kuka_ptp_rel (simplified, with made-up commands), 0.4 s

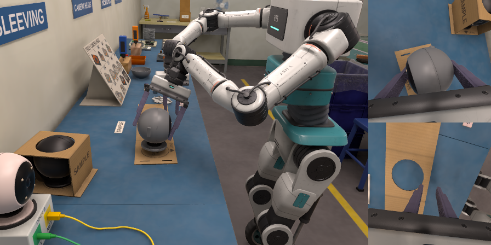R joints 85 20 -104 82 -93 74 -36, 498 -83 44, 0 0 -100, -99 -15 0, 36. L joints 51 23 -56 96 26 -107 -41, 549 181 86, 36 27 -89, 93 -4 37, 112. Torso joints 392. Base. Camera 469 1093 517, -2 -91 -40, -100 0 4

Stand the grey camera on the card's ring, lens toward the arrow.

L: PTP_REL {A1 -0.37, A2 -0.10, A3 -0.18, A4 -0.37, A5 -0.43, A6 0.40, A7 0.38}
L: GRIP(106.0)
